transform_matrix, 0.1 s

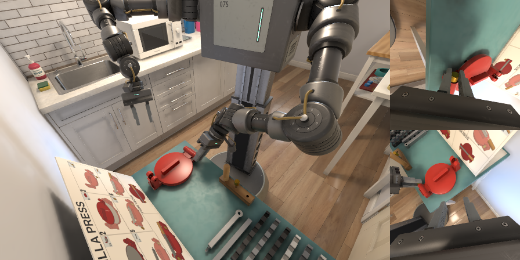R 494 -204 183, 28 41 -87, 82 -57 0, 40. L 428 12 33, 52 -32 -79, 81 -11 58, 16. Base. Camera 796 328 627, -56 -49 -67, -61 79 -7
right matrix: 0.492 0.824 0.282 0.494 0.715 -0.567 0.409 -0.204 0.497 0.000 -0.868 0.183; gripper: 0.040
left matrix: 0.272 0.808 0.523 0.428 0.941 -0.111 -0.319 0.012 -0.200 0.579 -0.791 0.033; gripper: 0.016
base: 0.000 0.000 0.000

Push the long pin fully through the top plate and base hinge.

right matrix: 0.492 0.824 0.282 0.494 0.715 -0.567 0.410 -0.205 0.497 0.000 -0.868 0.183
left matrix: 0.271 0.813 0.515 0.428 0.941 -0.111 -0.320 0.011 -0.203 0.572 -0.795 0.033; gripper: 0.036
